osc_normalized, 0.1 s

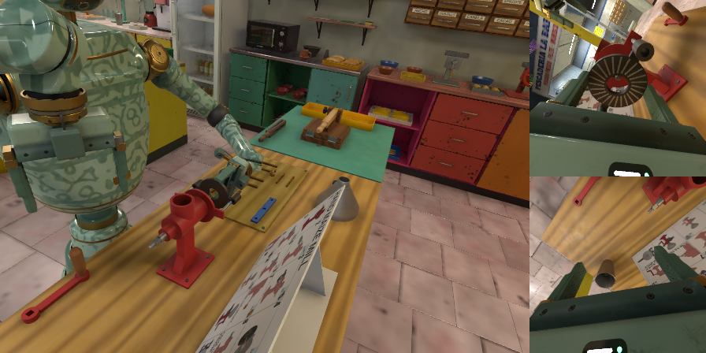R 410 -287 340, 0 0 -100, 50 87 0, 110. L 429 61 151, 1 -100 0, -27 0 -96, 87. Base. Camera 799 -523 622, -32 80 -51, 90 43 10

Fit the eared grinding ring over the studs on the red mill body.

[0.000, 0.000, 0.000, 0.000, 0.000, 0.000, -1.00, 0.000, -0.016, -0.001, 0.000, 0.000, 0.000, -0.39, 0.000, 0.000, 0.000]
